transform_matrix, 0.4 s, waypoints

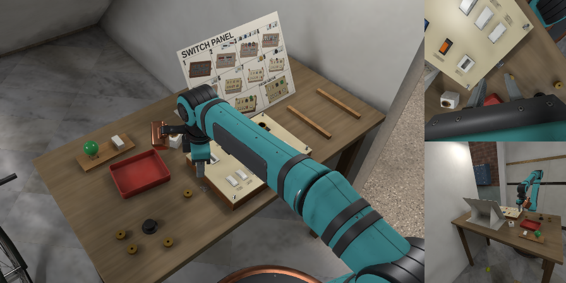R 410 -111 924, 0 -1 -100, -69 72 -1, 40. Base. Camera -13 387 1710, 42 -55 -72, -78 -62 2
matrix: -0.720 -0.694 0.005 0.410 -0.694 0.720 -0.009 -0.111 0.003 -0.010 -1.000 0.924; gripper: 0.040
base: 0.000 0.000 0.000

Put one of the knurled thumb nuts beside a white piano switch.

matrix: -0.417 -0.909 -0.001 0.412 -0.909 0.417 0.003 -0.061 -0.002 0.002 -1.000 0.884
